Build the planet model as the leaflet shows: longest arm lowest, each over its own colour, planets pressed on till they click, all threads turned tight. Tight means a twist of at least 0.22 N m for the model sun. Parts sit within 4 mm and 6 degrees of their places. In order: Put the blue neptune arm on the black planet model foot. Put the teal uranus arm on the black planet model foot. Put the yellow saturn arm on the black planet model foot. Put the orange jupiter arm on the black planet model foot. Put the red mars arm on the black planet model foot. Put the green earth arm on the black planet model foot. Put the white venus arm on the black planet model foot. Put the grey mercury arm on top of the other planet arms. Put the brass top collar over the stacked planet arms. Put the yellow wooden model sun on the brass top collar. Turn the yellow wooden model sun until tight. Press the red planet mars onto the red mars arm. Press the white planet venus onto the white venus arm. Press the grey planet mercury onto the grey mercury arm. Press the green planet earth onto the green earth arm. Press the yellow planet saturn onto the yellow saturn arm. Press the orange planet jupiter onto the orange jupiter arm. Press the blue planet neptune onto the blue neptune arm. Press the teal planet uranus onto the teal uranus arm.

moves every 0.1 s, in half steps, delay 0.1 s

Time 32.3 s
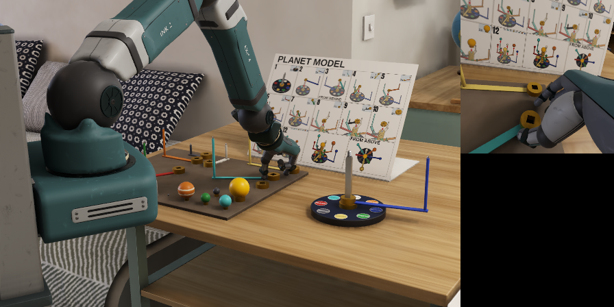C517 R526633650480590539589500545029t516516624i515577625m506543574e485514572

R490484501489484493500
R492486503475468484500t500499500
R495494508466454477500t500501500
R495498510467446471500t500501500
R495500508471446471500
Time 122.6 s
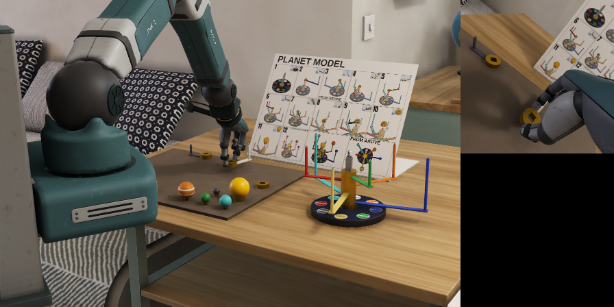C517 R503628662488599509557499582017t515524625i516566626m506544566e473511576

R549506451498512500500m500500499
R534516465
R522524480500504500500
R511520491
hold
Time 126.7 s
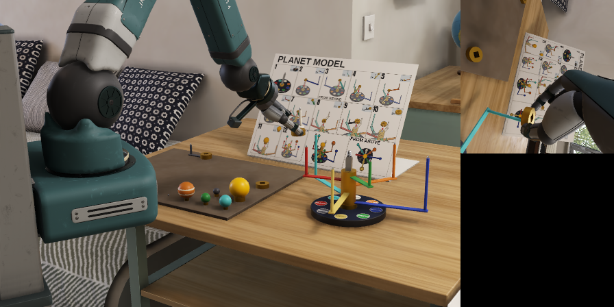C517 R538595619573568507490500600016t515525624i516566625m506545563e475484546

R576486417500522500500
R574498417500522500500
R563504428500518498500
R550508443500514498500
R534520461498510500500
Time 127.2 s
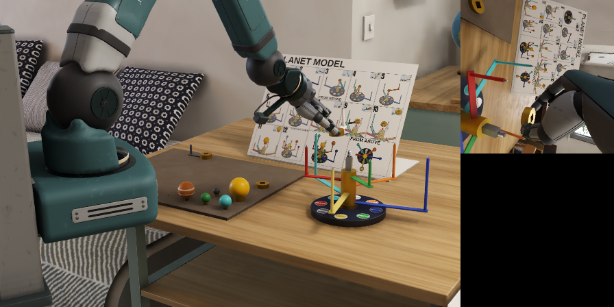C517 R556593599573568494508500600016t515525624i516566625m506545563e480483539

R522530478500506500500
R511522489
hold
R500500498
hold
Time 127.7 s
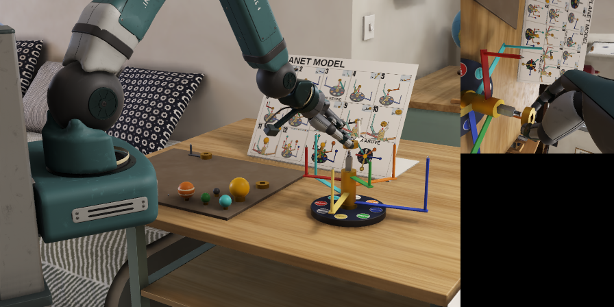C517 R560597594573568491512500599016t515525624i516566625m506545563e483485540

hold
hold
R498506500t502516496i501485496m500500499
R496514500
R498516500
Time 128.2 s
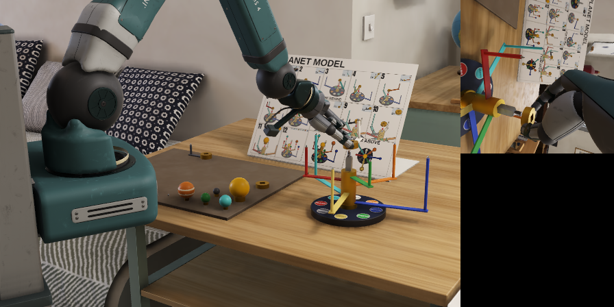C517 R560598594573568491512500599016t515525624i516566625m506545563e483485540

R498516500
R500516500
R500516500
R500514500
R500514500
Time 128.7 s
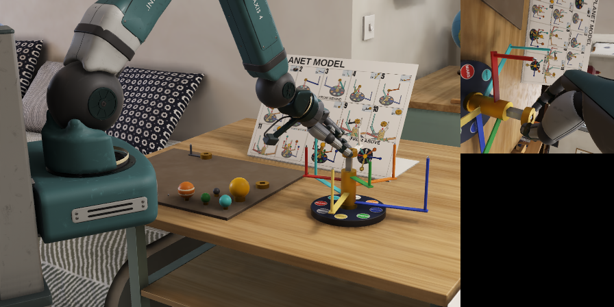C517 R559603594573568491512500599016t516525624i515566625m506545562e486488542

R500514500
R500516500
R502512500
hold
hold
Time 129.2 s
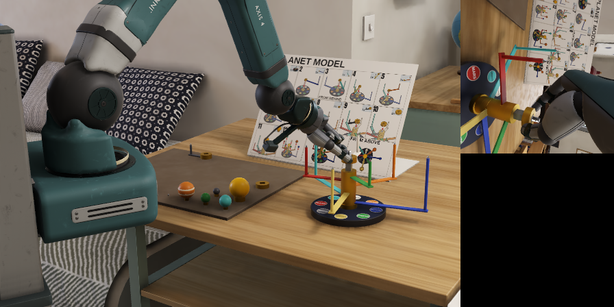C517 R559606595573568491512500599016t515525624i515566625m506545562e487490544

R502520500
R502536500
R502530500
hold
hold
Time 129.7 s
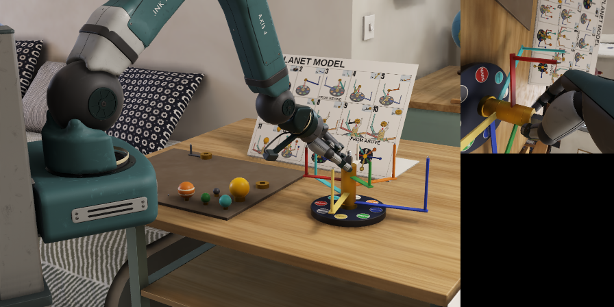C517 R559610595573568491512500599016t515525624i515565625m506545562e490493546

Rt501508498i501493498
Rt501500500i500499500
Rt500498500i500502500
Rt500496500i500504500
Rt500490500i500512500m500500502
Rt501490500i501514500m500499507
Rt501494500i501512500m500499508
Rt500499500i500503500m500498508
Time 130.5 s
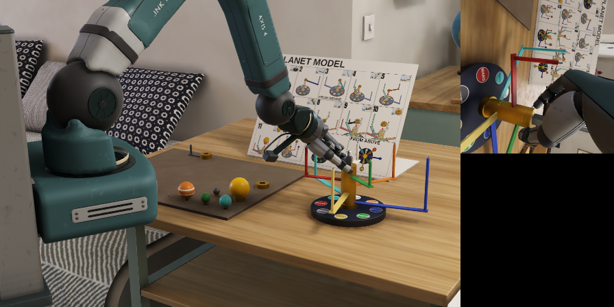C517 R559611595573568491512500599030t515516624i515576625m506545565e490493546

Rt500501500m500500505
Rm500500504
Ri500499500
hold
R500484500
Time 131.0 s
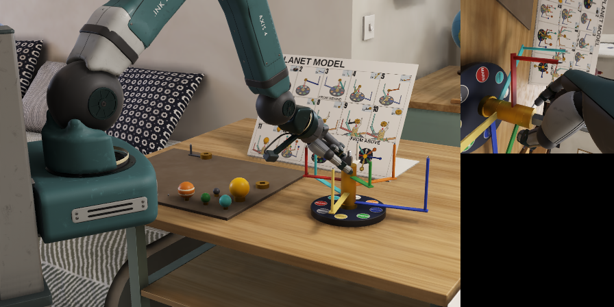C517 R559611595573568491512500599032t515515624i515579625m506543574e490493546

R500460500
R496442504500500502500
R489434511499500506500
R479444528501500512500
R465468549502500520500
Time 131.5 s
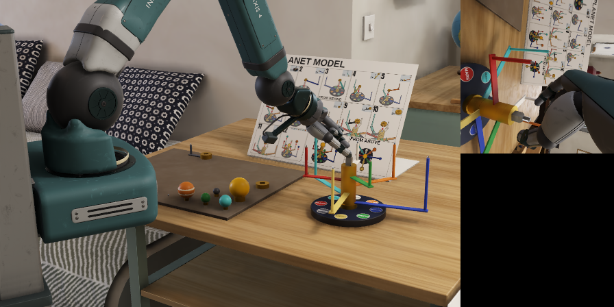C517 R558600596572569492512500599032t515515624i515579625m506543574e484486541

R453488570503502528500
R446496583505504535500
R439502589504506537500
R437510590506510537500
R437516590506514537500
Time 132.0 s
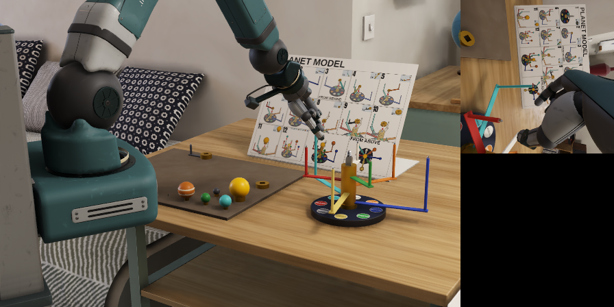C517 R544597616548587492515500599032t515515624i515579625m506543574e477485547

R437522590508518537500
R437526588509522535500
R437528586511524533500
R437528586513528533500
R437528586515530534500
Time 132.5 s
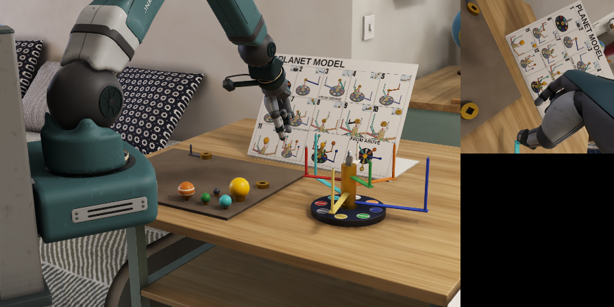C517 R529603636520598493531500595032t515515624i515579625m506543574e476492557

R438530584517532532500
R438530584519532530500
R438530582521532530500
R438530580521532528500
R438532580523530528500
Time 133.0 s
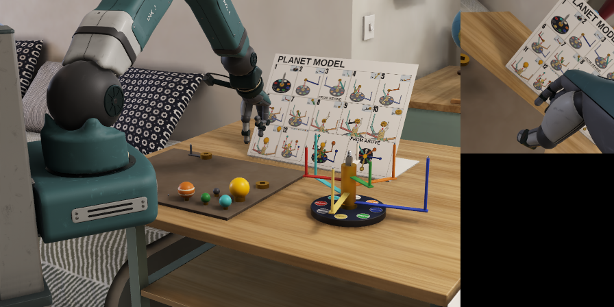C517 R510612661488599509560500580032t515515624i515579625m506543574e473504571

R438532580526528527500
R438532578526524525500
R436532578528522523500
R438532576528518523500
R442532575528516521500
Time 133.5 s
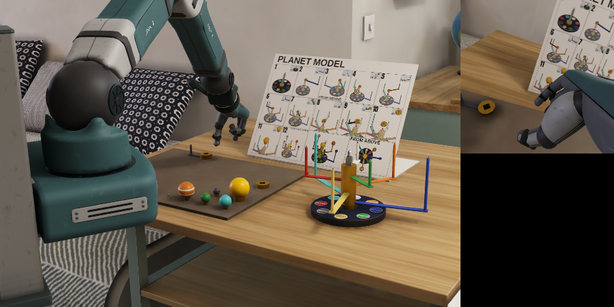C517 R493620683470589535576501564032t515515624i515579625m506543574e467518582

R452526564525512516500
R461520546519508512500
R477512528513504507500
R491504513
hold
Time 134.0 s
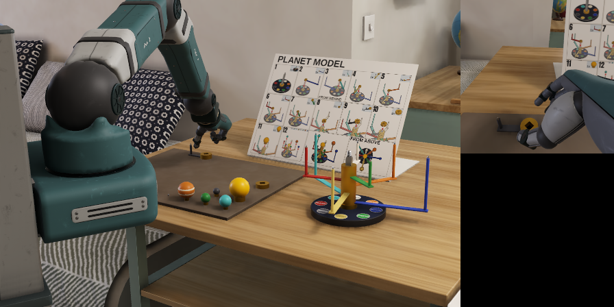C517 R483625697463578551581500558032t515515624i515579625m506543574e464528587

hold
R500500498
hold
R500502500
R500516500
R500532500
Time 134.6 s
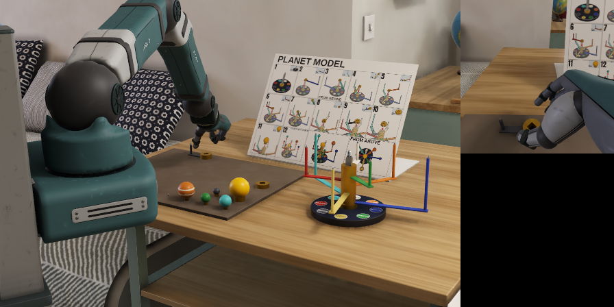C517 R483626697463578551581500559032t515515624i515579625m506543574e464529587

R502538500
R502534498
R502520498
hold
R500500500
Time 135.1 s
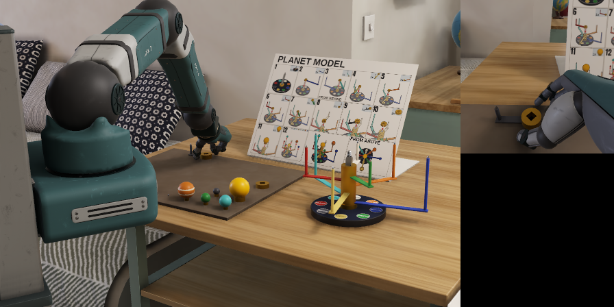C517 R483633697463578551581500558032t515515624i515579625m506543574e464534589

hold
Rt500505500i500495500
hold
Ri500495500
Rt499504500i500495500
Rt499504500i500495500
Rt499504500i500495500
